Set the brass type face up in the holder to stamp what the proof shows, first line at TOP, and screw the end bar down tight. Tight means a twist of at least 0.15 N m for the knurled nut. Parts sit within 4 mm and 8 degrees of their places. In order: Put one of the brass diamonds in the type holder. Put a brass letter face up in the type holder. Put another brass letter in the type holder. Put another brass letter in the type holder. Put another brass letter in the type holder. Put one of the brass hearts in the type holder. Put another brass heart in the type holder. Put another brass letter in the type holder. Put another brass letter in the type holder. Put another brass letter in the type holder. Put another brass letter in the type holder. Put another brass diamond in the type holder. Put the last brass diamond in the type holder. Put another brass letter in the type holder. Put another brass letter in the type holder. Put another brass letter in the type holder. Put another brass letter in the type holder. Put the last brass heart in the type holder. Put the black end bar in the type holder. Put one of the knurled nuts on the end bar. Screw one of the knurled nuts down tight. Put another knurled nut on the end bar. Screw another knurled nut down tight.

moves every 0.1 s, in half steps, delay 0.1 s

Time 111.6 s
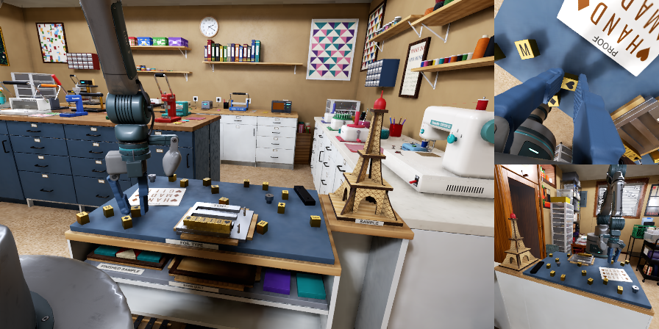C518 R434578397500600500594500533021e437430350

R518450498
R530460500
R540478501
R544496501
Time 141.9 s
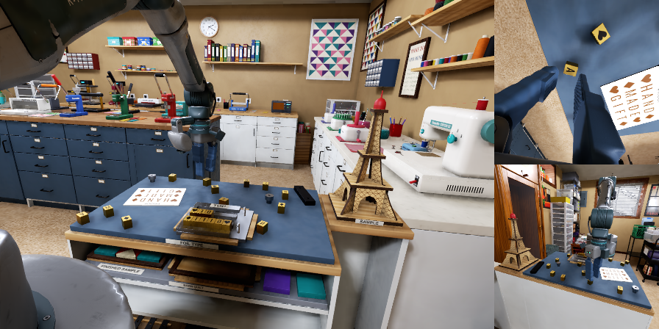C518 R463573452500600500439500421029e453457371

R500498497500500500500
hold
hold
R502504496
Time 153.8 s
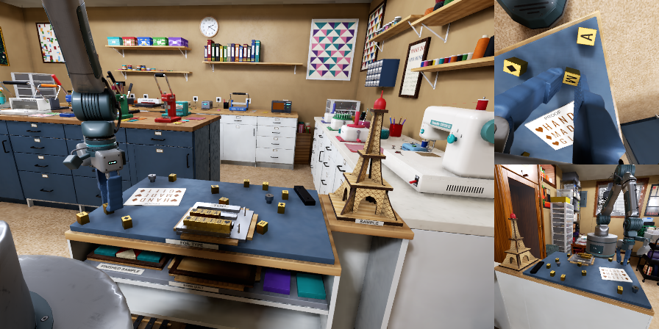C518 R414578401500600500429500570021e425433351

R524450496500508500500
R551458492499516499500
R582468487497528500500
R601476486496536499500
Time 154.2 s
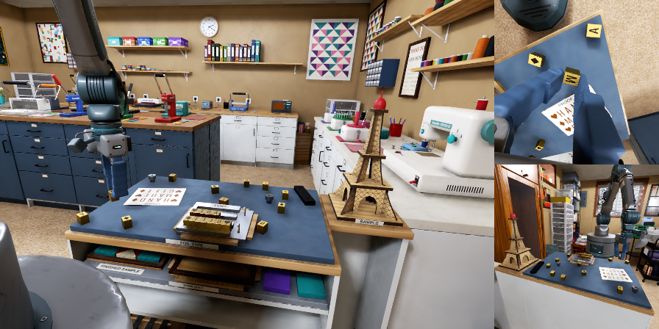C518 R421568400501600500435501576021e429427345

R612486484497540498500
R612494485496540495500
R614498483495540497500
R614498484496540498500
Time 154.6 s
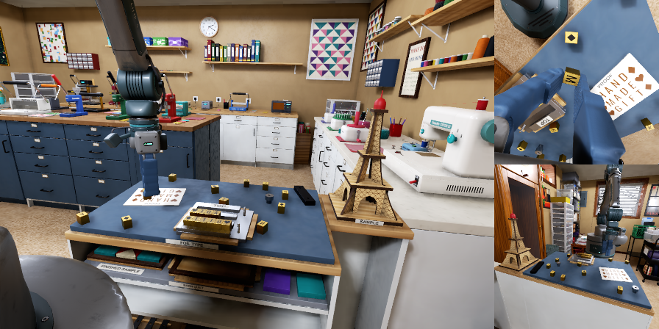C518 R444566397501600496460504591021e441424343

R614498484497540497500
R612498484495540496500
R612500485495540497500
R612504484496538497500
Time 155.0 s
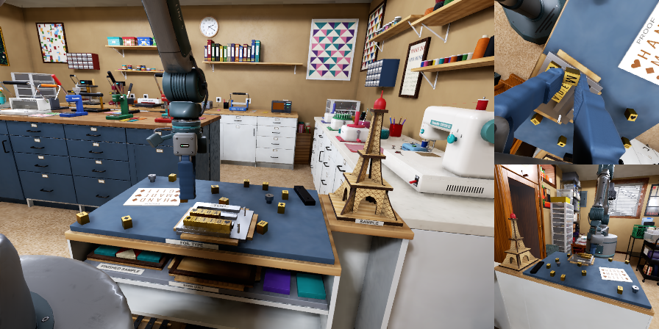C518 R468566394500600493489507599021e453425343

R597510485496534498500
R578512488496528498500
R554514493498518498500
R534514494500512498500
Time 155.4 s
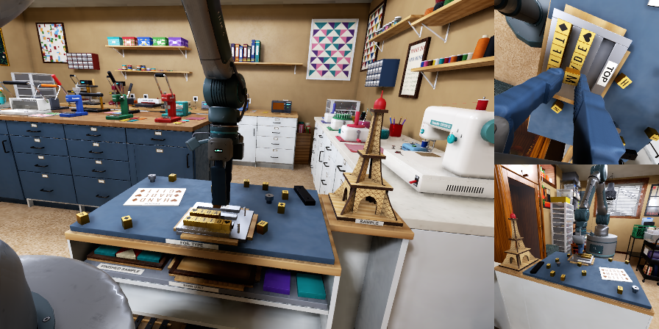C518 R487569392498599490512510599021e465428343

R516508496
hold
hold
hold
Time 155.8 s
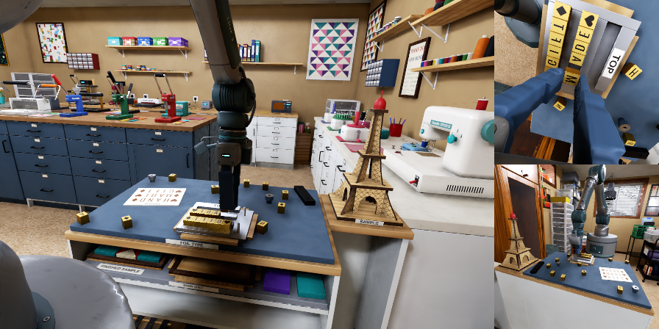C518 R491570391498599490516510598021e468430344

hold
hold
R496498501
hold
hold
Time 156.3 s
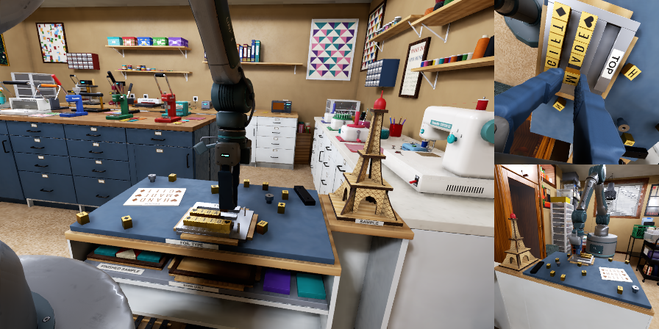C518 R490571392499600490516510598021e468430344

R500496498
hold
R500500498
R499512496
R499524496
R498524498
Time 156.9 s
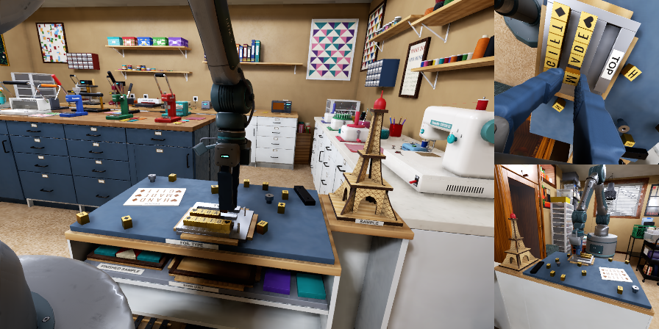C518 R490572391499600490516510598021e468431345

R498514500
R498506500
R498502500502500502500
R496502499504500501500
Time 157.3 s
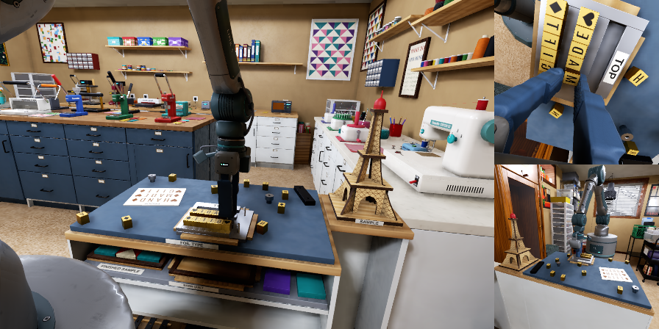C518 R490576392499600490516510598021e469433347

R496500499506500499500
hold
R498498498
hold
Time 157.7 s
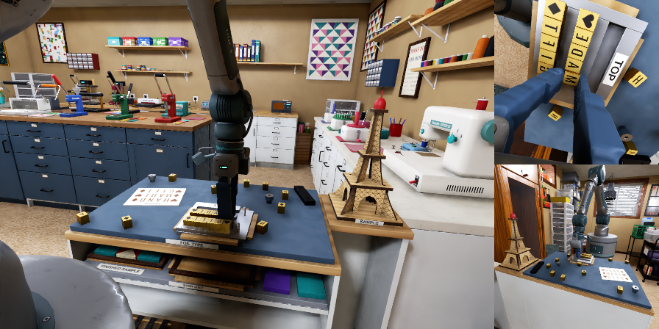C518 R489576392499600493515507599021e469433347

hold
R498498498502500500503
hold
hold
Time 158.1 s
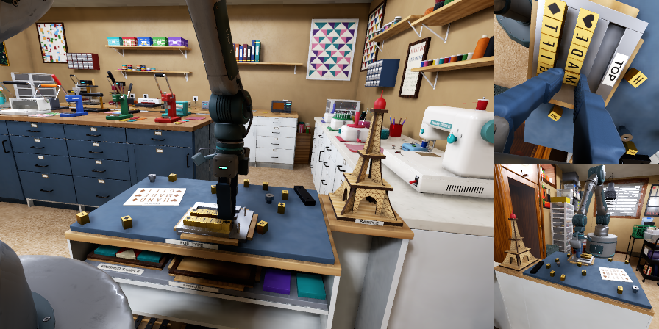C518 R489577392499600494515506599021e469433347

hold
hold
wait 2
R500486498
R500474498
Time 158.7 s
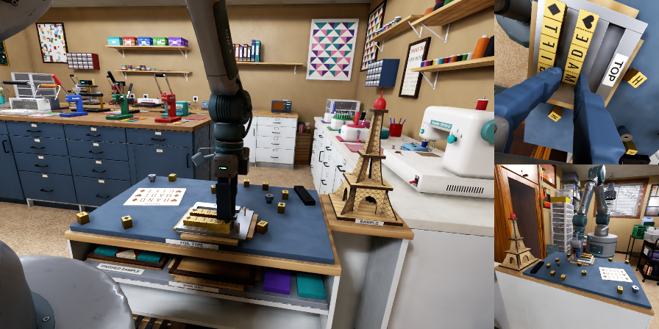C518 R489577392499600494515506599024e469432347

R500460500
R502456502500502500505
R522468511
R544488521502502500500
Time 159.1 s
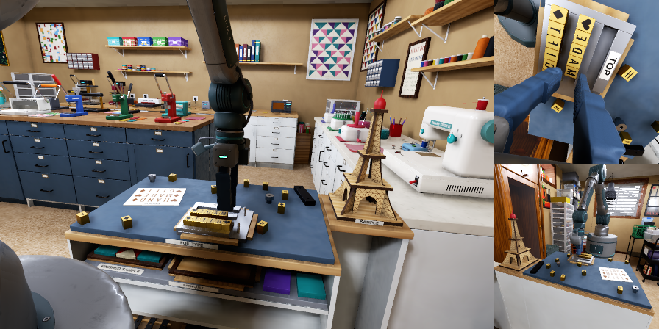C518 R490570392499600494516506599024e467429343

R573498536504502499500
R593498545504504499500
R604498549504506499500
R601498548506504497500
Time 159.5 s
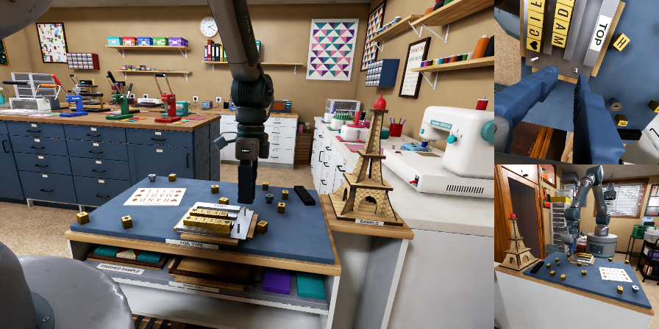C518 R504568400499600496518504598029e474433345

R588504544505504497500
R570508535
R548516525504502499500
R530518516
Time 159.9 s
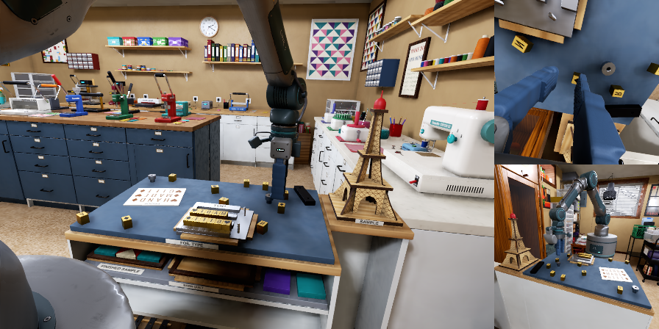C518 R523570409499600498521502598029e484442349

R514512507
R502502502502500498500
hold
hold
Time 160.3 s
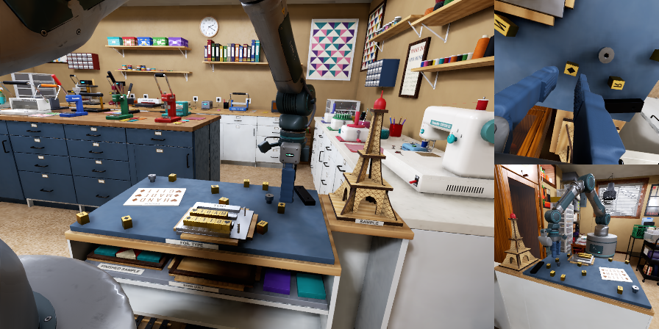C518 R528573411499600500521500598029e487446351

hold
hold
R498506498
R496518501
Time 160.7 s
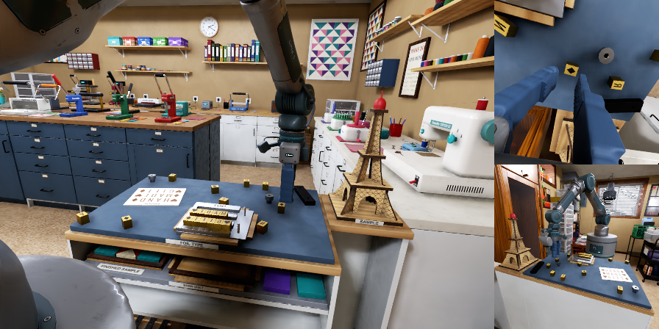C518 R528573411500600500521500598029e487446351

R496530501
R498534500500500500497
R499524496
R499510494
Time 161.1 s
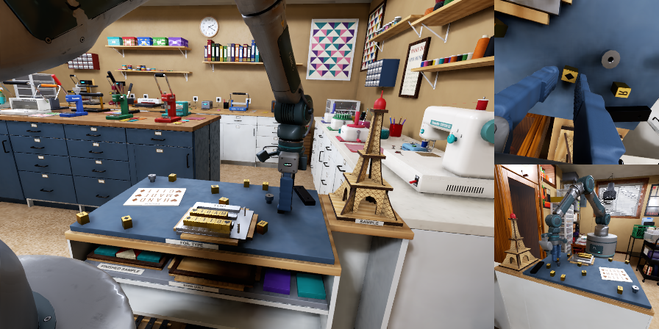C518 R527580412499600500521500598026e488449353

R497500495
hold
hold
R498496498500500500493
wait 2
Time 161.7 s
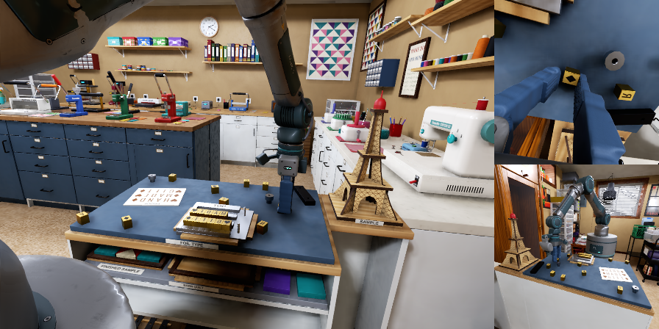C518 R527580411499600500521500598026e488450353

hold
hold
hold
R498488498
R498478498
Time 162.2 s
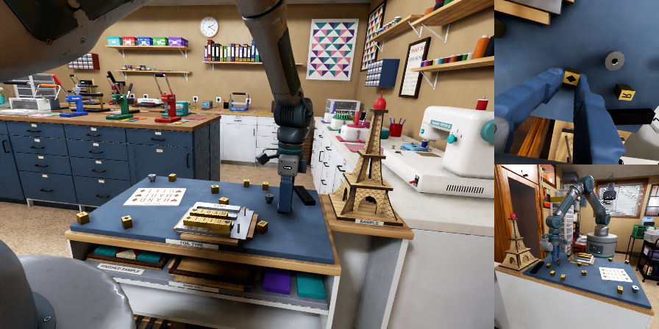C518 R527580411499600500521500598021e488450353

R498462498
R495450497
R481446488498498500500
R459450474496498501500
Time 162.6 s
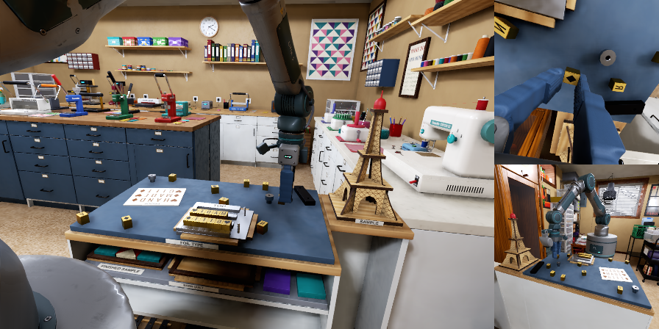C518 R527572411500600500521500598021e487446351

R436464461494498499500
R417480448492496502500
R408492444492496502500
R411498444492496502500
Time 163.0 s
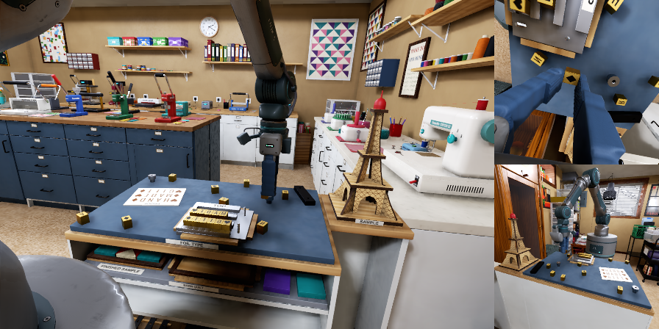C518 R512566402499600496519504598021e479436346

R423504452492496502500
R438512461492496503500
R454518472
R470518481
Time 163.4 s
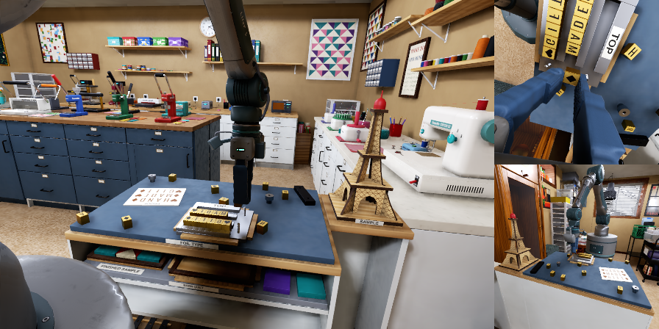C518 R497568392498600491516509598021e471430343

R486510490498500500500
hold
hold
hold
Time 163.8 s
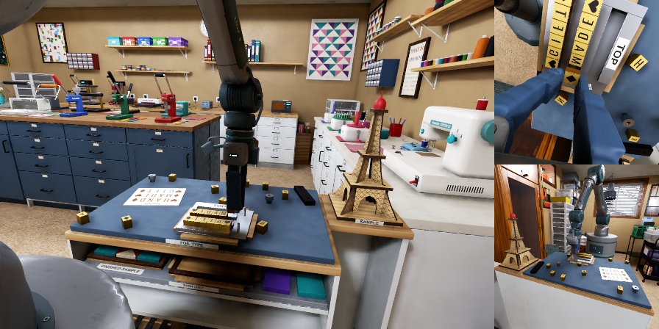C518 R495570391498599490516510598021e470431344

R498512498
R498526498
R498524498
R498514500
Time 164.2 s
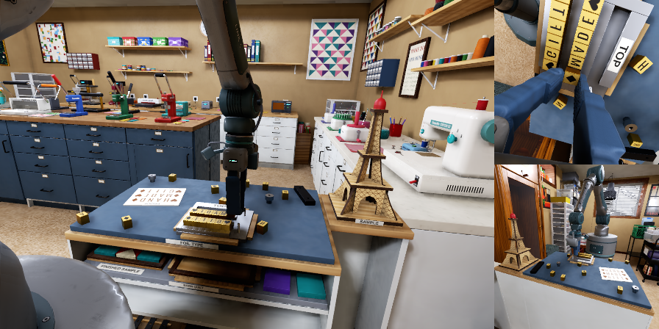C518 R494574391498599489516511598021e471432346

R498506500502500500500
R498502500504500499500
R496502499506500499500
R496502499506500499500
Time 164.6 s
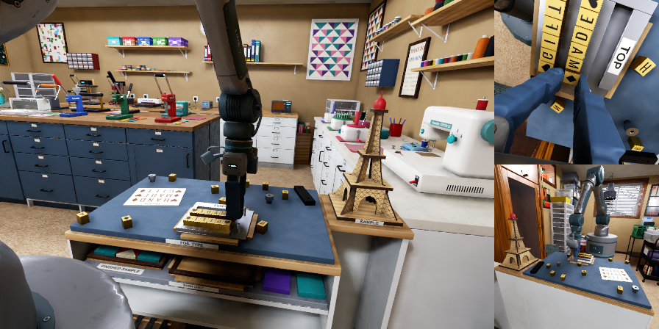C518 R494576391498600491516509598021e472433347

R498500500504500499500
hold
R498496498
hold
R498498498500500500503
hold
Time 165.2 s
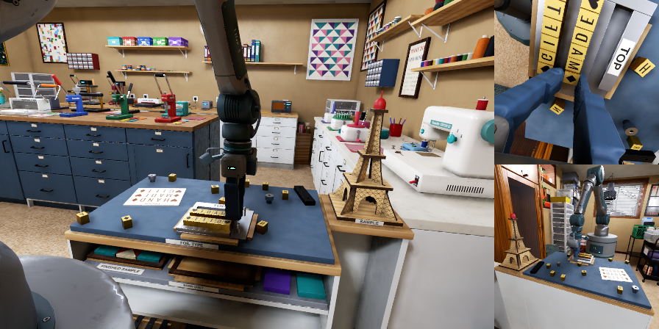C518 R494576391499600494516506598021e471433346

hold
hold
hold
hold
hold
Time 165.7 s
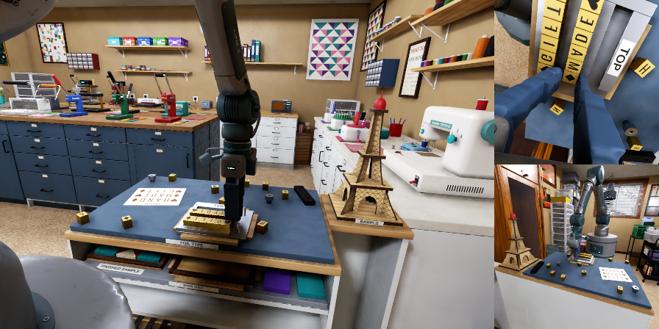C518 R494576391499600493516507598024e471433346

R500486500
R500474500
R498460498
R493456497500498500505
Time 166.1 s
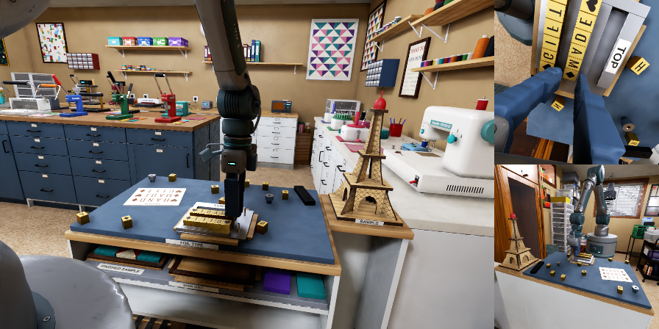C518 R494573391499600494516507598024e471432345

R477468498502492500500
R453488497502482500500
R423498497502472500500
R401498496502464500500
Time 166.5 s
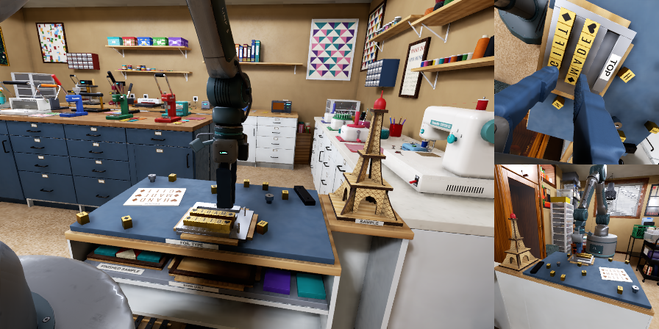C518 R487568391500600495507505600029e466427341

R392496496504460500500
R390498494504460500500
R392498494502460502500
R391498494502458502500
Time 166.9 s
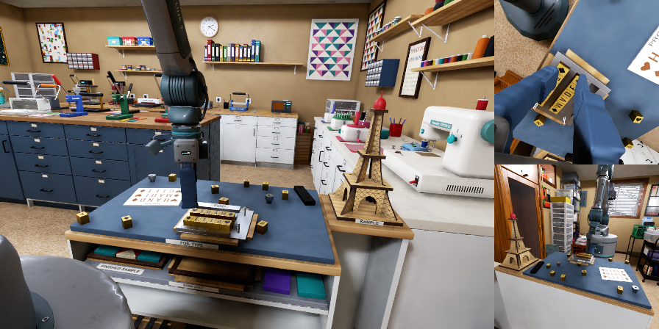C518 R464568390502600497478503597029e454424341

R392500494503458503500
R394502494503460503500
R408506496503466503500
R425512496503472504500
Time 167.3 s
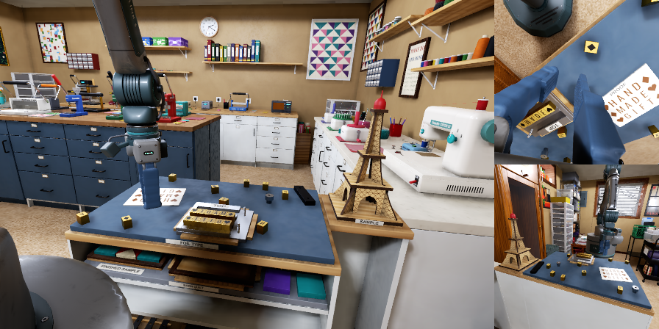C518 R442569389502600499450502587029e442422340

R447516495501480503500
R466516496501488503500
R484508498
hold
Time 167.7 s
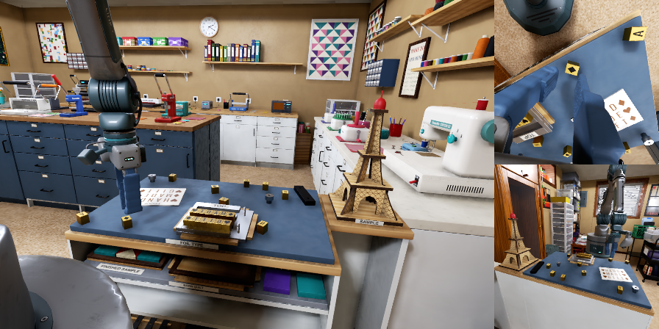C518 R431572389501600500439500579029e436424342

hold
R502498497
R501500498
R498508499500498500500
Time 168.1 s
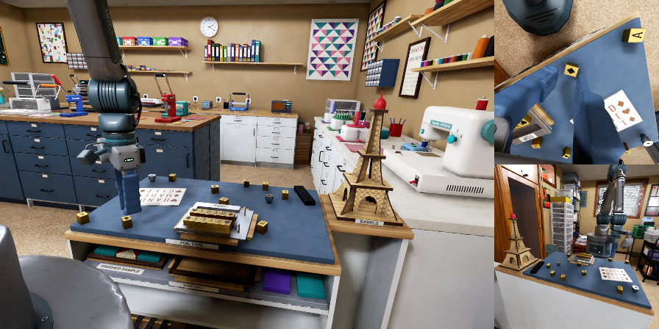C518 R431572389500600500439500579029e435424342

R498516499
R500528497
R501534498502500501497
R502526497
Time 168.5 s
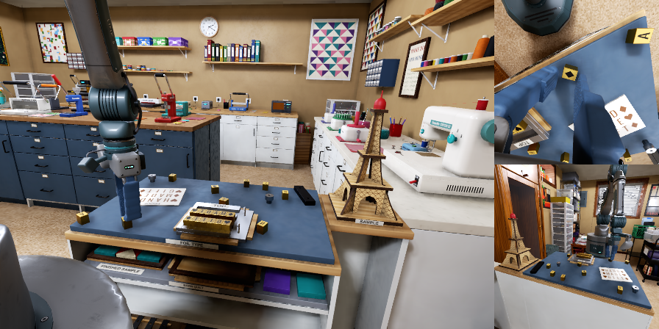C518 R431577389500600500438500579029e435426345

R503510492500500500500
hold
hold
R501498498
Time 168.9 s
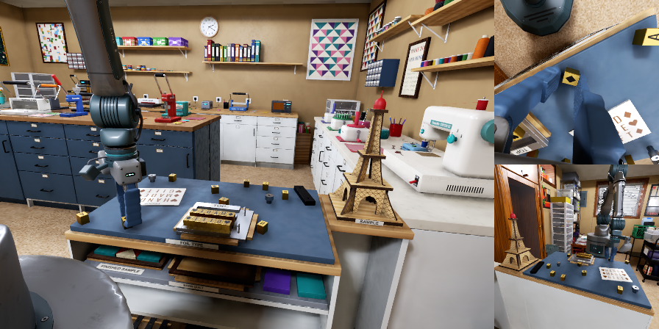C518 R431580388500600500438500579026e435429348

R501498498500500500493
hold
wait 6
R502496497
hold
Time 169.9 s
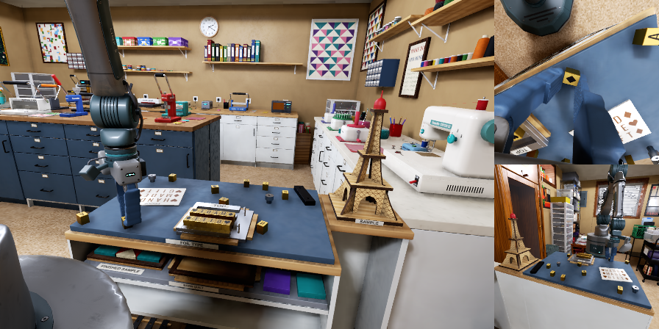C518 R431580388500600500438500579021e435429348

hold
hold
R501488498
R501478498
R502462497
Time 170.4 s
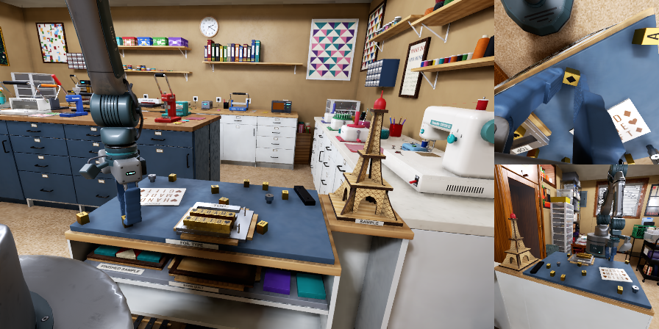C518 R431579388500600500438500579021e435428348

R505452496500502500500
R525446507500512500500
R552452515497528498500
R584468527494546498500
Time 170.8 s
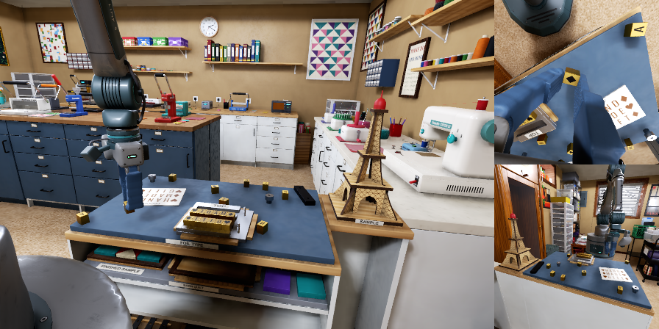C518 R435569389500600500444500583021e437423341

R607482537492558497500
R619492539493564496500
R616496538492564497500
R601504532494556499500
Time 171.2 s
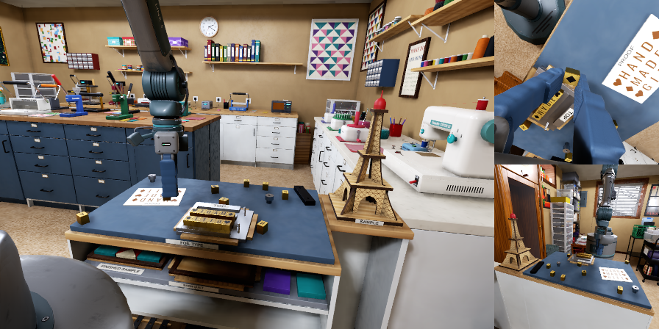C518 R457566397500600494483506598021e448425343

R582512527494544497500
R556518519496532498500
R535520512498520498500
R517512504500510498500
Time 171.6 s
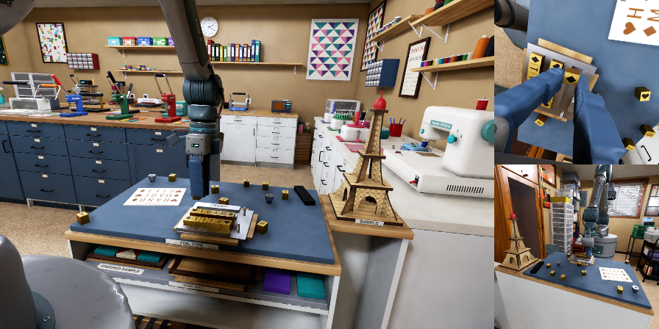C518 R473569403498599490513511599021e458431349

hold
hold
hold
hold
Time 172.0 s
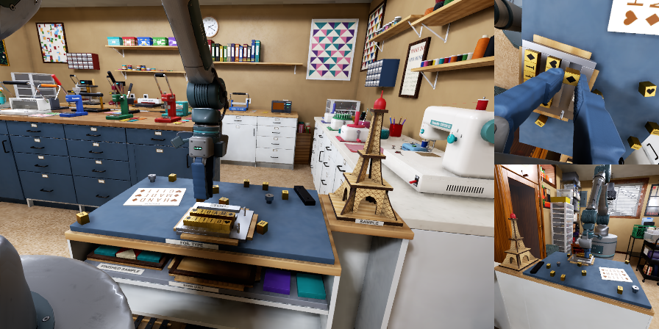C518 R474570403498599490516510598021e459433350

hold
R500498498
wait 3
R498512498
R498524500
R498524500
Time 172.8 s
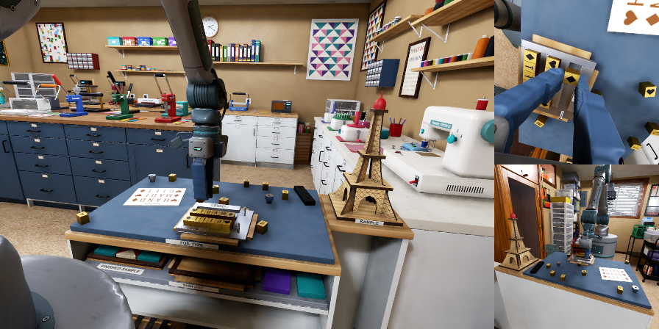C518 R474571403498599490516510598021e459433351

R500514500
R500506498502500500500
R498502498
R496502499506500499500
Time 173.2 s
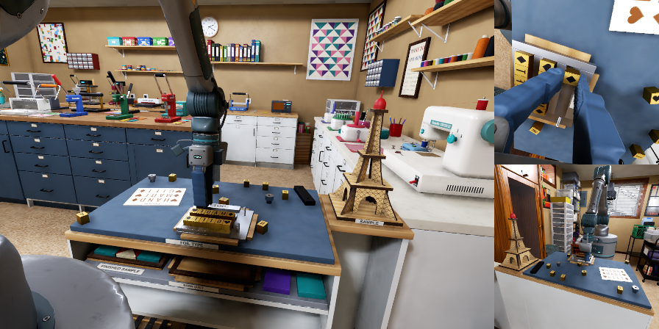C518 R474576404499599490516510598021e460435353

R496502501508500499500
hold
hold
R500498498500500500503
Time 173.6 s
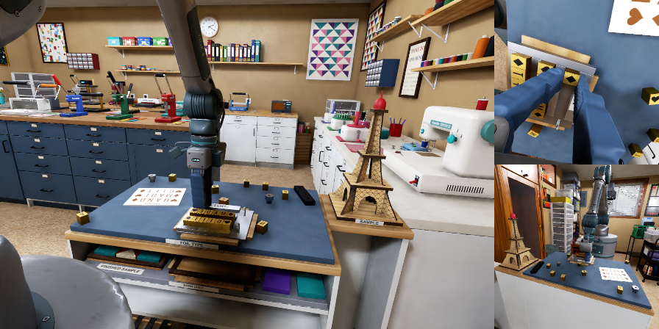C518 R473576404499600494516506599021e459435353

hold
hold
hold
hold
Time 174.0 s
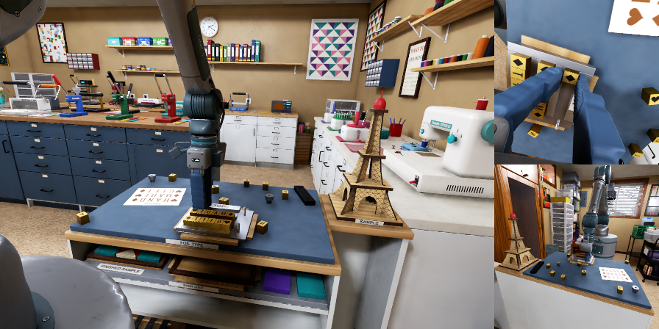C518 R473577404499600494516507599024e459435353

hold
R500486498
R500474498
R500460498
R502456502500498500505
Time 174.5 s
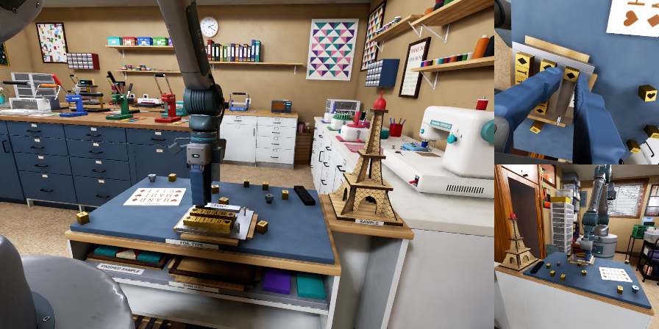C518 R473573404499600494516506599024e459433351

R514470522
R528492546502496500500
R544502576502494502500
R557498597504492499500
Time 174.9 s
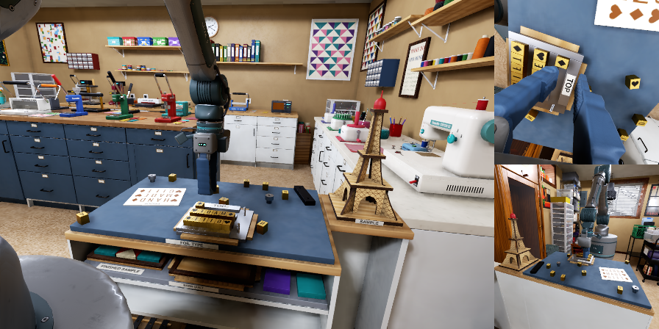C518 R477569411499600494514506599029e460433351

R562496605506490499500
R563498605506490499500
R562498607506490499500
R562500604506490500500
